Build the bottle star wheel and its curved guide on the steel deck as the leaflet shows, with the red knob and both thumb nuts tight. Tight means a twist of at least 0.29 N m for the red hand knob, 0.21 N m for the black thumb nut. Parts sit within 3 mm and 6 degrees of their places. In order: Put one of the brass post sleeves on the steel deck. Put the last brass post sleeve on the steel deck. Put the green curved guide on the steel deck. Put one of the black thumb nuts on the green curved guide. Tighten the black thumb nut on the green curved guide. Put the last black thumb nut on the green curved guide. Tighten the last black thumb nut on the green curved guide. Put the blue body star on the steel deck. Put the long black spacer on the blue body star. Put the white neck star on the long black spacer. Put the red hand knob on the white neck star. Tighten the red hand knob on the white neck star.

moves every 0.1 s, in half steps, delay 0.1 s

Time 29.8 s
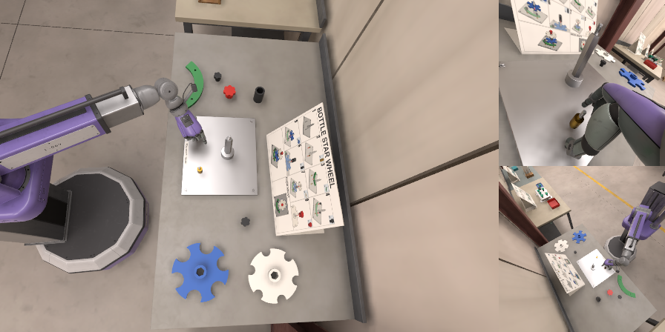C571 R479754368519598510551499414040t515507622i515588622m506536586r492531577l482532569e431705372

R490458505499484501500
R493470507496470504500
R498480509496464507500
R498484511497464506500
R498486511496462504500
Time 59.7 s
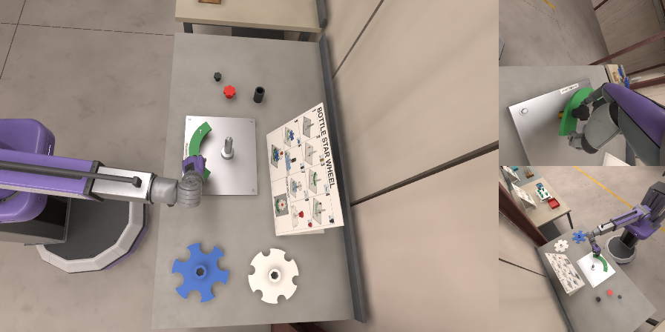C571 R483742326534593516459499591029t516519622i518590622m506536587r491532578l482532570e456695297

R434498553i499494500
R420496490i499499500
R444496434
R501494423t511512499
R563498444t503505499i500501500
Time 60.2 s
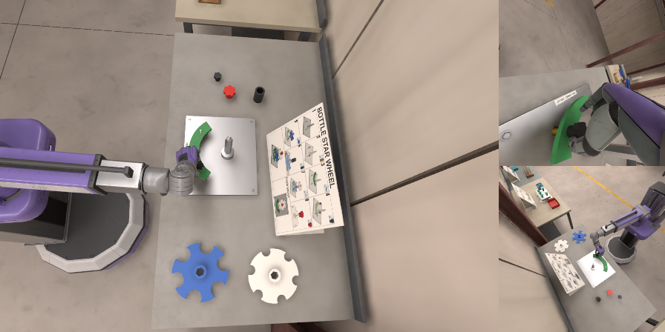C571 R474743330535593515460500591026t513515622i515576623m506536587r491532578l482532570e446695300

R575502506t500501500
R553502564
R496502577i498484500
R434498553i500494500
R419496492i500499500
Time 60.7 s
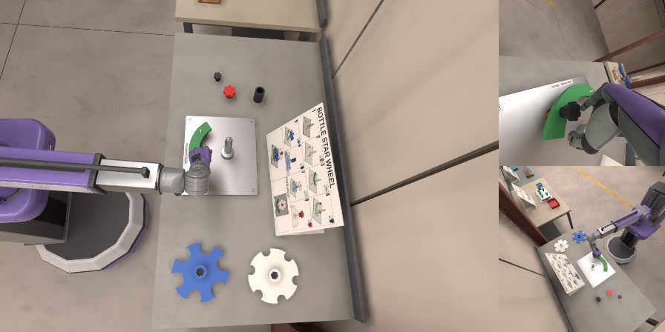C571 R485743335534593515459500591023t515518622i515577623m506536587r491532578l482532570e457695304

R445496432
R503494422t511513499
R563498444t504505499i500501500
R577500507t501501500
R555500565t499499500
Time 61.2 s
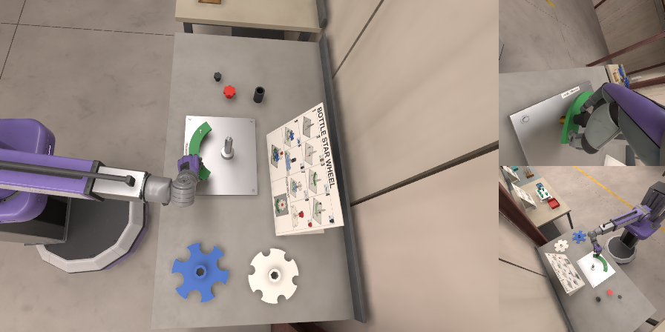C571 R479743324534593516459500591025t516519622i517582623m506536587r491532578l482532570e452695295

R496502577i498485501
R432500555i499494500
R420496490i500499500
R445496432
R503494422t511512499i500501500
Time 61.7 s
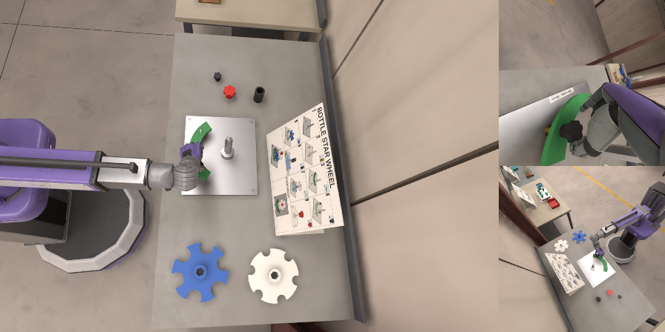C571 R477743335535593515460501591033t506508623i515576623m506536587r491532578l482532570e448696304

R563498444t504505499
R574500507t500501500
R555500565
R496502577i498485501
R434500553i499495500
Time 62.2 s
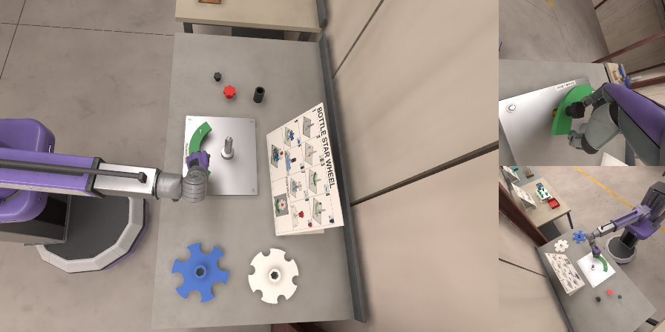C571 R486743331534593515459500591024t515519622i516581623m506536587r491532578l482532570e458695301

R420496490i499499500
R445496432
R501494423t511512499i500501500
R562498443t504505499
R577500507t501501500
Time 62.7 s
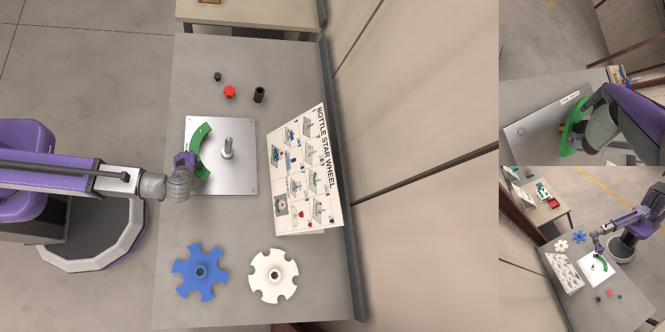C571 R475743327535592515460500592024t515518622i515577623m506536587r491532578l482532570e447696297

R555500565t499499500
R496502577i498484500
R432500552i499494500
R419496492i500499500
R445496432i500502500
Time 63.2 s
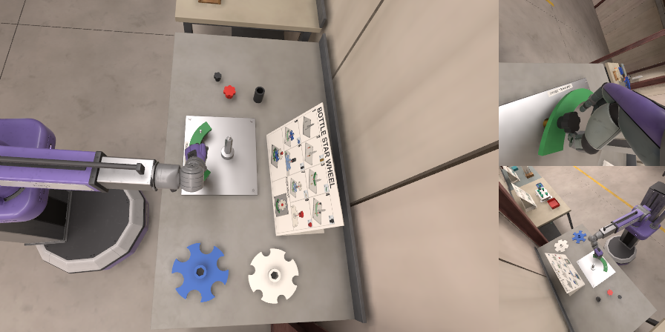C571 R480743337535593515460501592028t511513622i515575623m506536587r491532578l482532570e452696306

R503494422t511512499
R563498444t504505499
R578500505t501501500
R553500564t499499500
R493502577i498485501
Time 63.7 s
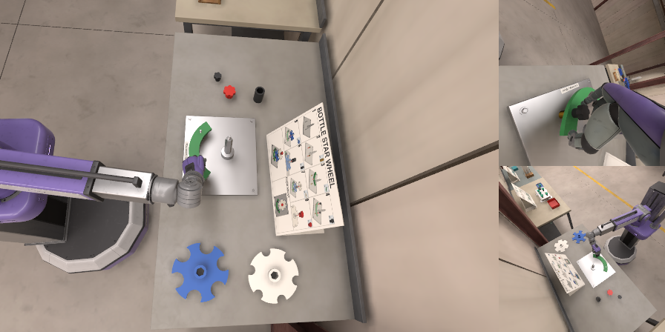C571 R483743326534593516459500591029t516519622i517590622m506536587r491532578l482532570e456696297

R432498555i499495500
R420496490i500499500
R446496431t505506500
R503494422t511512499i500501500
R561498444t503505499
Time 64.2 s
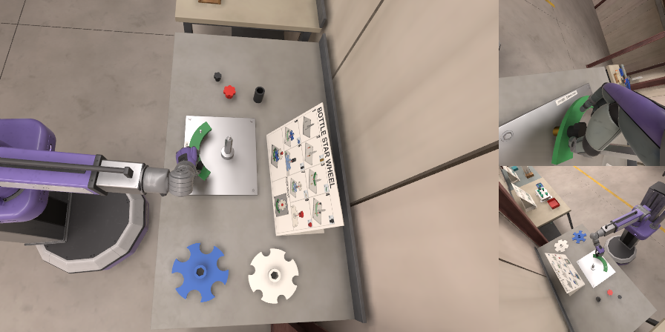C571 R474743330535592515460500591026t513515622i515576623m506536587r491532578l482532570e446696300

R549500496t500501500
R507500541
R491502543i498487500
Ri499493500
Ri500499500
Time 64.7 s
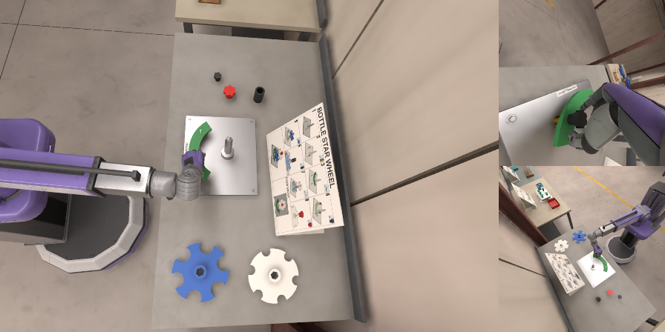C571 R480743330534593515459500591023t515518622i515578623m506536587r491532578l482532570e452696300

hold
R494498497i500502500
R471498487
R452498476
R495498463
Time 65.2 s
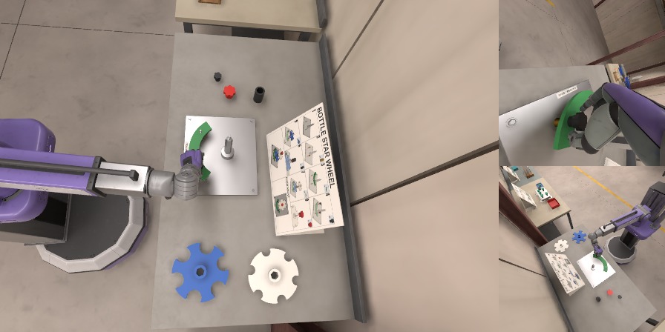C571 R478743329535593515460500592023t515518622i515577623m506536587r491532578l482532570e450696300

R559498464
R574500513
R553500566
R496502577i497484501
R434498553i499494500
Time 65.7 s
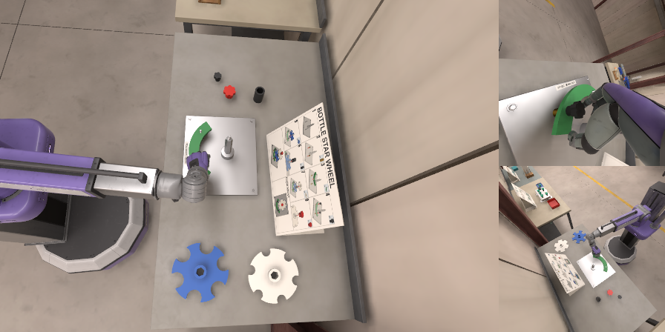C571 R486743331534593515459500591025t515518622i516581623m506536587r491532578l482532570e458696301

R420496490i500499500
R445496432
R504494423t509511499
R565498445t503504499
R577500507t500501500
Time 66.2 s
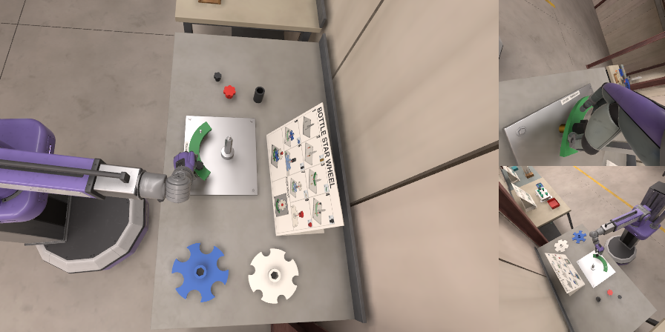C571 R475743326535592515460500592024t515518622i515576623m506536587r491532578l482532570e447696297

R553500566
R496502580t499499500i497484500
R435500555i499494500
R421496489i499499500
R445496432
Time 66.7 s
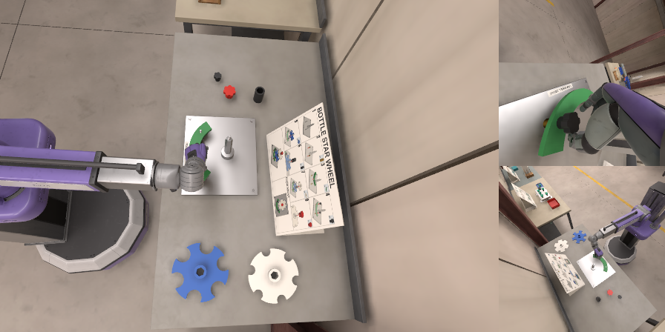C571 R480744337535593515460501592027t511514622i515575623m506536587r491532578l482532570e452696306

R504494423t510511499i500501500
R563498444t503504500
R577500507t500501500
R555500565
R495502578i498485501
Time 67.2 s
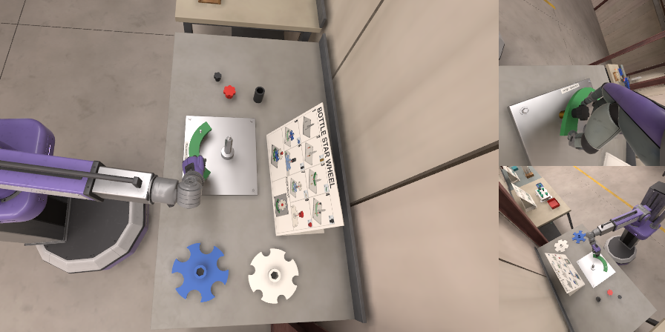C571 R483743326534593516459500591029t516519622i517590622m506536587r491532578l482532570e456696297

R431500554i500495500
R420496490i500499500
R446496431
R503494422t510511499
R563498444t503504500
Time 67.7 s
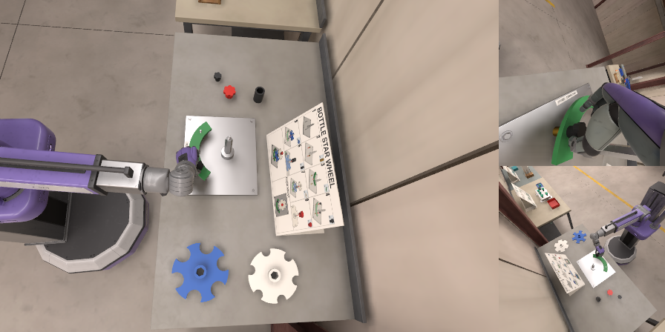C571 R474743330535592515460500592026t513515622i515576623m506536587r491532578l482532570e446696300

R577500507t501501500i500501500
R555500565
R496502577t499499500i497485501
R434500553i499494500
R420496490i500499500
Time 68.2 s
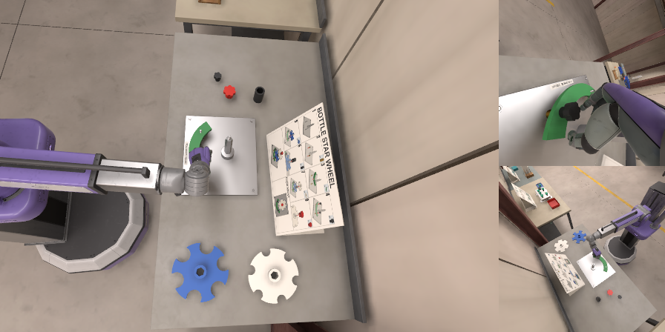C571 R485744335534593515459500591023t515518622i515578623m506536587r491532578l482532570e457696304

R444496434
R503494422t512513499
R565498445t504505499
R577500507t501501500
R555500565t499499500i499495500
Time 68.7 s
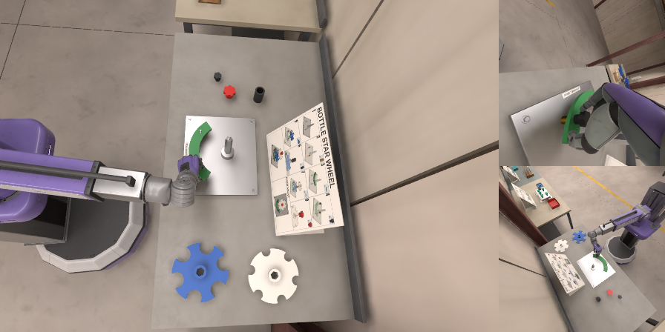C571 R479743324534593516459500591025t516519622i518582623m506536587r491532578l482532570e452696295

R497502578i496488500
R435500555i498495499
R421496489i499499499
R446496431i499501500
R501494421t514511499
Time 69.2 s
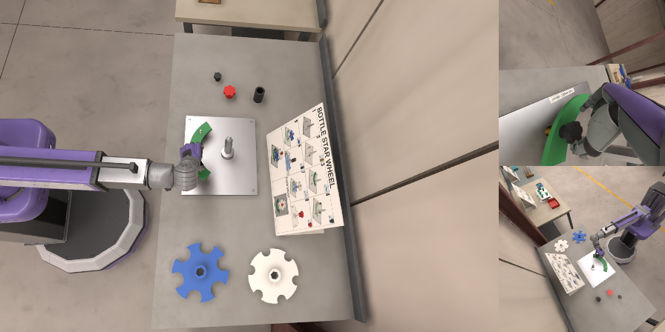C571 R477744335535593515460501591032t503509622i515576623m506536587r491532578l482532570e448696304

R562498445t505505499
R576500508t501501500
R555500565i498495500
R502506582t499499501i495488500
R441500557i499494500
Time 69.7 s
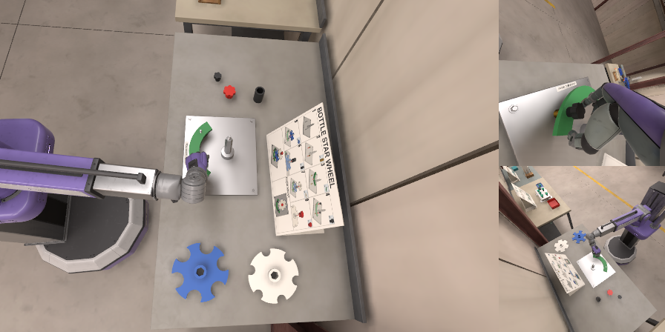C571 R485743330534593516459500591025t516519622i516581623m506536587r491532578l482532570e458696300

R446496503t499500500i499499500
R490496457i500501500
R506494454t510511499
hold
Rt501501500
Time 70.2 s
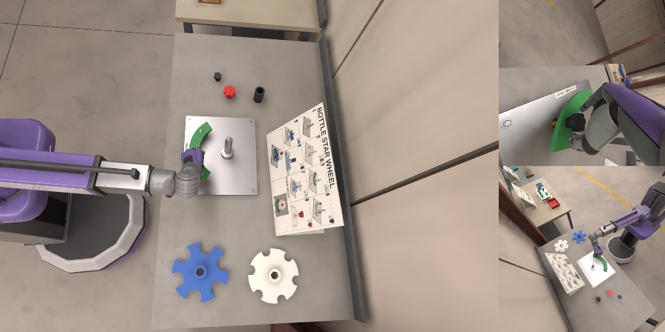C571 R480744331535593515460500591024t514517622i515577623m506536587r491532578l482532570e452696301

hold
Rt499496500i500497500
Rt499500500i500493500
Rt500504500i500490500
Rt500509500i501489499
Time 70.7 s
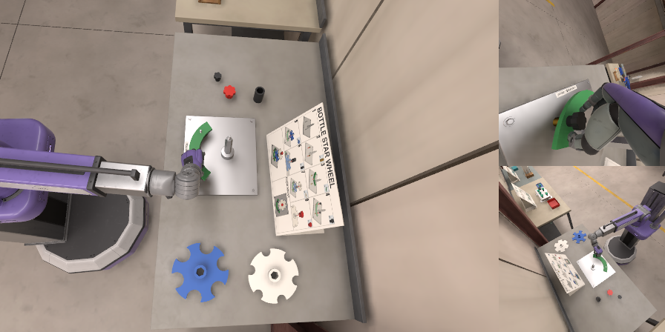C571 R480744331535593515460500592022t515517622i515572623m506536587r491532578l482532570e452696301

Rt500511500i500493499
Rt500511500i500499500
Rt500505500
Rt501510496i502486497m500500498r500499498l500500499
Rt502522490i504470491m500498496r500499496l501499496
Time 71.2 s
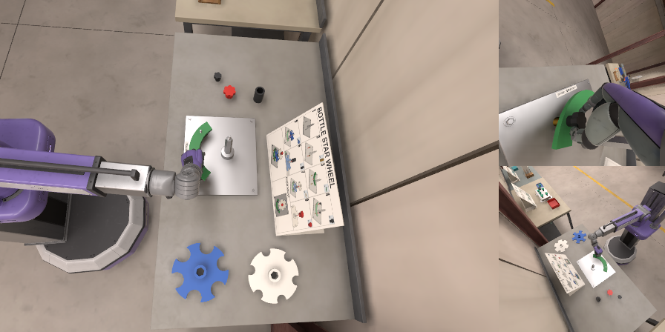C571 R480744330535593515460500592011t515526623i515570623m506536587r491532578l482532570e452696301

Rt504533484i507460484m500498496
Ri507462485m500498496r500499496l502499496
Rt504534485m500498496r500499496l501500496
Rm500499496r500499496l501500496
Ri507462485m500499496r500499496l501499496
Rm501499496r500499496l501500496
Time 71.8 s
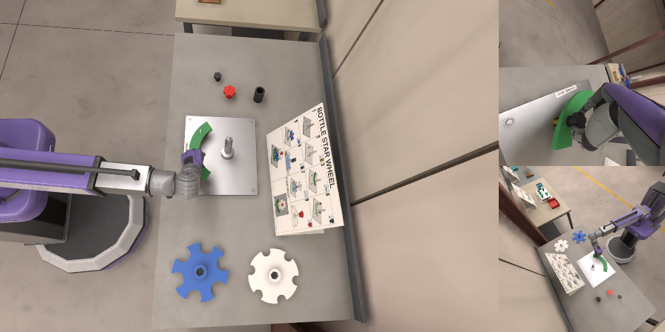C571 R480744331535593515460500592008t516527622i515567623m506533580r492530572l483531562e452696301

R500498497500502500500m501499496r500499496l501500496
R500498497500510500500m500499496r500499496l500500497
R499498499500520500500m500499496r500499496l500500498
R499498499500528500500
R499498499500530500500t505534484m500500497r500500497
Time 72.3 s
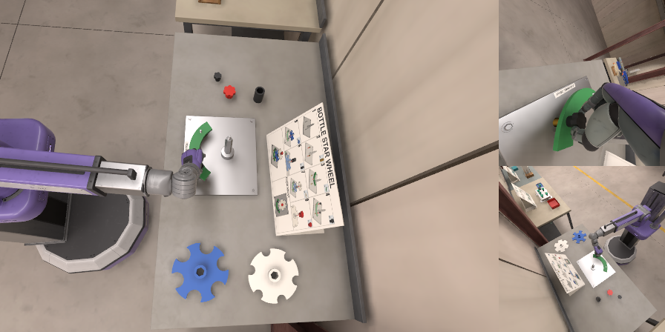C571 R480744331535593512469500595007t514527622i515566623m507532574r492528567l484531557e450696301

R500498500500530500500
R501498499500530497500
R501498499500530497500t509534484m500501498r500501497
R501498499499530499500
R503498497499524499500t511535483i506464485
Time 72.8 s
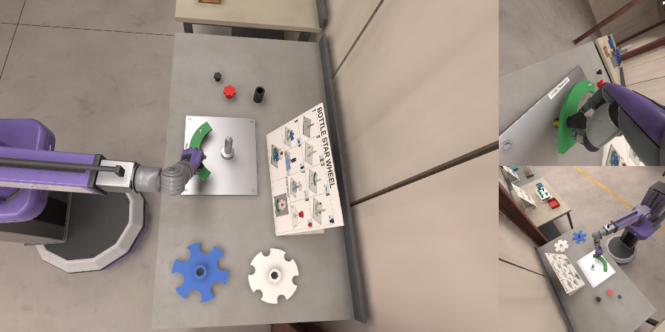C571 R479744331537593503494499600007t510526622i516565623m507533571r492528565l483531556e442696303

R503498497499516499500
R501498496499512499500
R501498496499512499500
R501498496499512499500t513536483
R501498496499512499500
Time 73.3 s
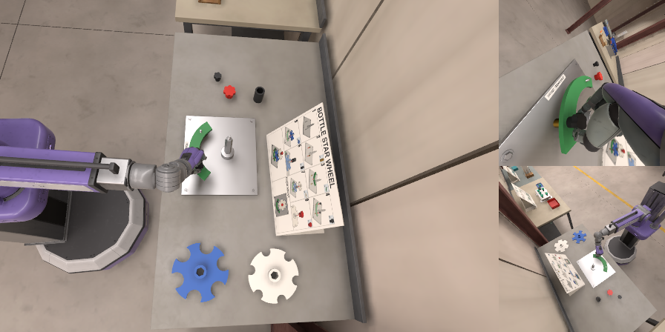C571 R479744331537593498506499600008t510526622i516565623m507533570r492529564l483531556e438696305

R503498494499514499500
R503498494499514499500
R499498499500496500500
Rt514536482i506465486
hold
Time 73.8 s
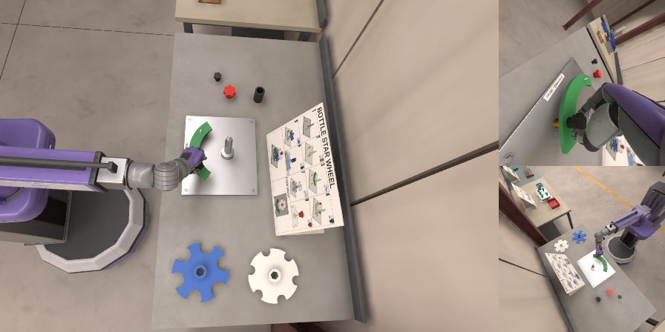C571 R480744331537593498508499600008t511526622i516565623m507533570r492529564l483531556e437696305

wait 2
Rt508520493i502482495r500500499
Rt500501500i501500500r500500501l501500500
Rt500499500i500501500r499500500l500500499
R500498497r500500499l499500500
Rt501500500i499500500r500500499l500500501
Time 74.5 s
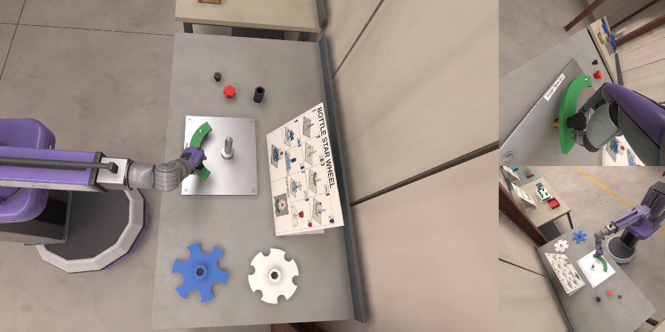C571 R479744331537593497508499600011t510524622i516568623m507533570r492529565l483531556e437696305

Rt501499500l500500501
Rt501495499i500504500m500500501r500500501
Rt502493500i500509500m500502505r500501506l500499505
Rt503492500i501514500m500501510l500500509
Rt503492500i500513499m499502512l500500506
Rr499500503l500501508
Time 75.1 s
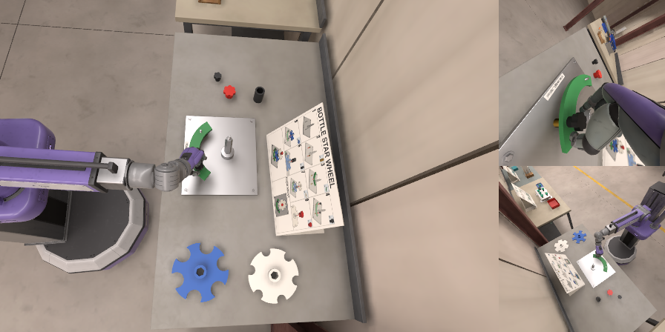C571 R480744331537593497509500600023t513518622i515576623m507534575r492529569l483530561e437696305

Ri499503500m499502507r499501503l500501506
R495488503i500499500r499501503
R486468509r500501503l500502504
R485460532i500498500r500501503l500501502
R492466566l500501502
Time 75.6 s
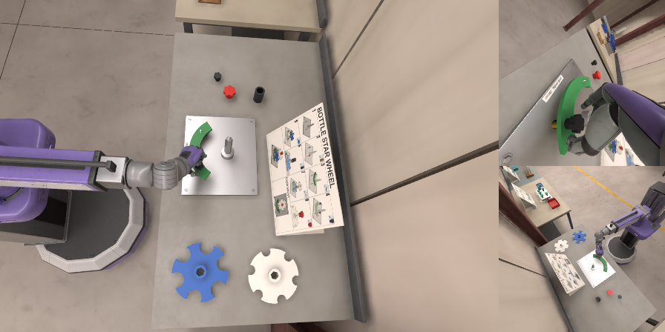C571 R478741332537593497509500600032t515512622i515583623m506536586r491531576l482531568e436694306

R500478591501500499500m500500501l500501502
R502488603500500497500
R503494607
R506498607
R509502607
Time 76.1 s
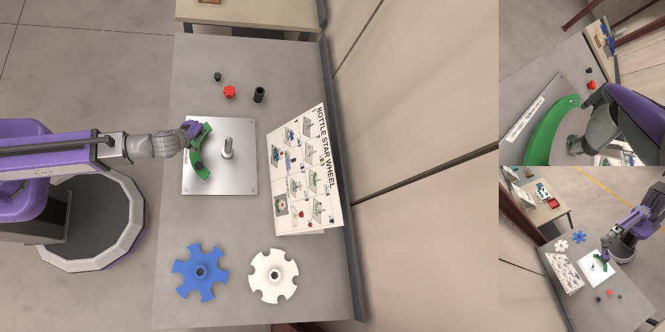C571 R478736356538593496509500600032t515512622i515583623m506536587r492532578l481533570e435690326

R510502608503500497500
R509502607501500496500
R509504607
R509504607
R509504607
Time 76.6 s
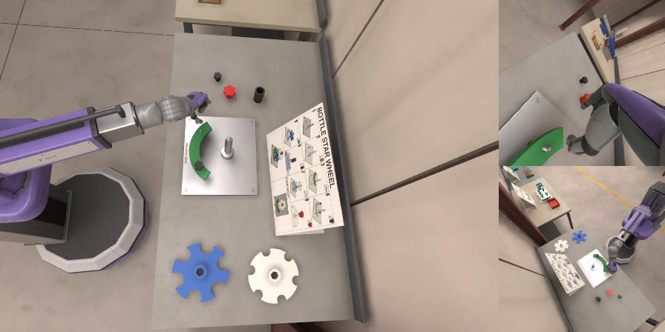C571 R481737385539592496509501600032t515512622i515583623m506536587r491532578l481533570e438691350

R509504604501498496500
R509504604
R510504606
R512504607501500499500
R511506601
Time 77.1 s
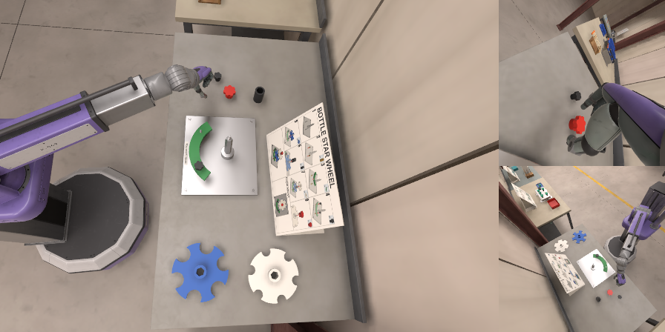C571 R483738414540591496509501600032t515512622i515583623m506536587r491532578l481533570e442692375

R511510596501500496500
R513514584
R514518569
R513522546
R513524522
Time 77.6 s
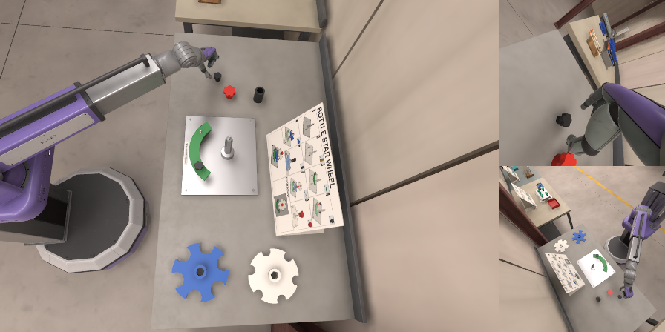C571 R487742439542591496509501600032t515512622i515583623m506536587r491532578l481533570e447695397

R510518506
R504508498
R500500497
hold
hold
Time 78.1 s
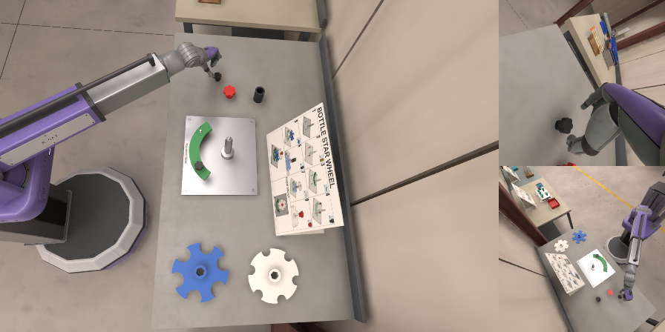C571 R489746442542591496509500600032t515512622i515583623m506536587r491532578l481533570e449699400

R504516498
R511532499
R515538498
R515536498501498499500
R511530497
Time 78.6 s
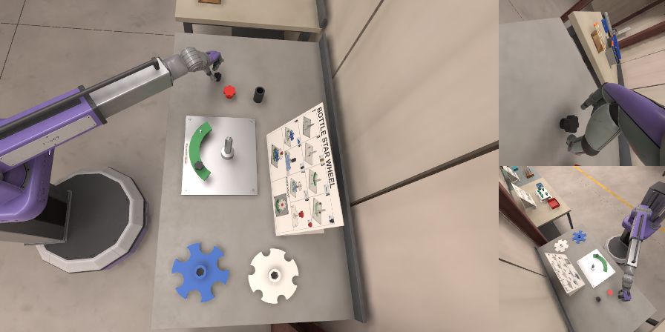C571 R492753442542591496508500600032t515512622i515583623m506536587r491532578l481533570e451704400

R508520497
R505510497
hold
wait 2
Rt501502500i500494500
Rt501506500i500490500
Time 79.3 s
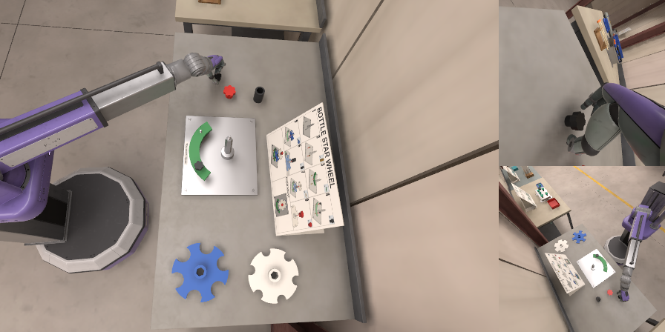C571 R494757442543590497508500600032t515512622i515583623m506536587r491532578l481533570e453708400

Rt500509500i500488500
Rt500510500i500488500
Ri500490499
Rt500505500i501490499
Rt500497500i500501500
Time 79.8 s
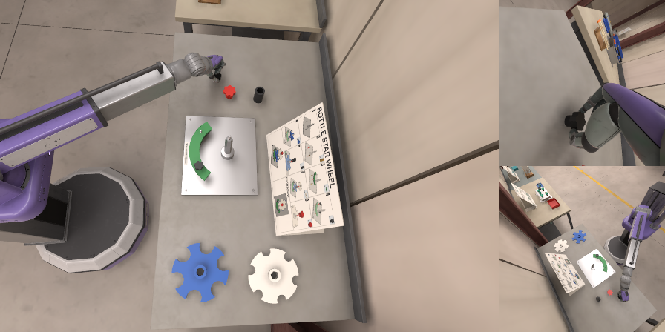C571 R494757442543590497508500600014t515522622i515567623m506536587r491532578l481533570e453708400

Rt500499499i500497500m500500499r500499499l501500500
Rt501505498i501492499m500499496r500499496l501499497
Rt501512497i502484497m500498496l502499496
Ri502486497m501498496r500499496
Rt501515497i502486497m501498496r500499496l502500496
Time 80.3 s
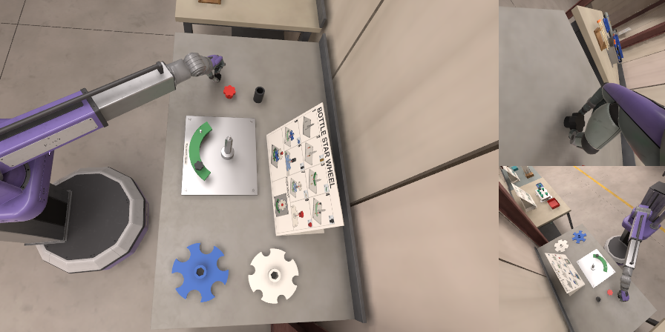C571 R494757442543590497508500600013t515521621i516563622m506535584r492531575l482532568e453708400

Rt501516497m500498496r500499496l501499496
Rm500499496r500499496
Rt501515497i502488497m500499496r500499496l501499496
R497486495m500499496r500499496l501500496
R495464490m500499496r500499496
